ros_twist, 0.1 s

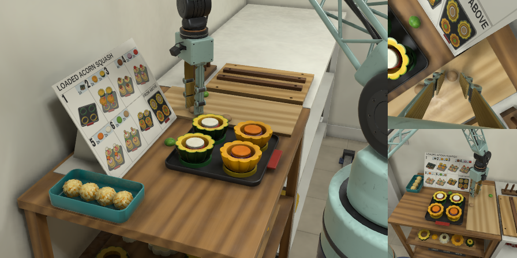R 329 -797 40, 0 0 -100, 40 -92 0, 50. Base. Camera 424 618 713, -6 -88 -48, -100 7 0

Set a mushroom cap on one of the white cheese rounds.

twist: {linear: {x: 0.000, y: 0.000, z: 0.000}, angular: {x: 0.02, y: 0.00, z: 0.00}}
gripper: {position: 0.032}
cmd_vel: {linear: {x: 0.000, y: 0.000}, angular: {z: 0.00}}
